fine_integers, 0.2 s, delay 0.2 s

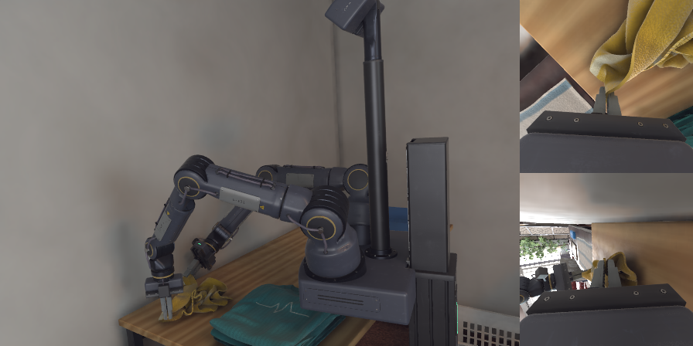R 670 -3 832, 20 84 -50, 2 -52 -85, 6. L 584 219 805, 1 0 -100, -79 -61 0, 3. Base. Camera -249 1125 1404, 46 -88 -15, -89 -45 -8
67043,-316,83211,-21051,995,-2307,566,58375,21921,80459,-28159,13921,-92,276,0,0,0

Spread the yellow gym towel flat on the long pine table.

65648,-955,87074,-21454,-1191,-3468,712,58439,21647,84649,-27316,15468,-4,77,-16,1,0
